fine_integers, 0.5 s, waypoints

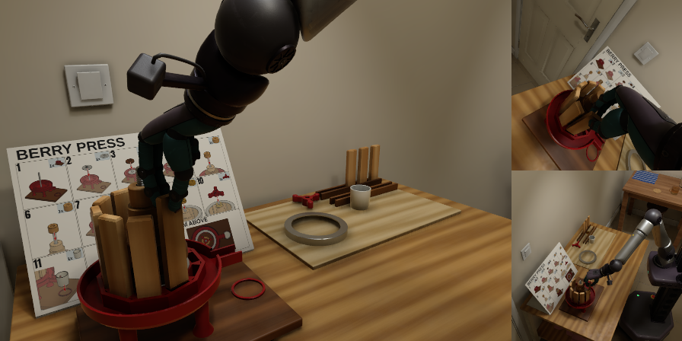R 558 281 239, 14 -1 -99, 99 4 14, 7, tips 16 36 124, 23 58 125, 6 57 125, -10 43 56, -22 41 51. Base. Camera 187 526 402, 64 -71 -29, -75 -66 -3
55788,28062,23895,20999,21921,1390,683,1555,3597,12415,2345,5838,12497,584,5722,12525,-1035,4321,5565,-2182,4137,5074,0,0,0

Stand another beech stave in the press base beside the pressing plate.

55788,28062,22495,21010,21915,1401,0,1571,5402,11717,2164,5064,12150,536,4689,12043,-1058,4354,5543,-2139,4134,5072,-39,-40,-1
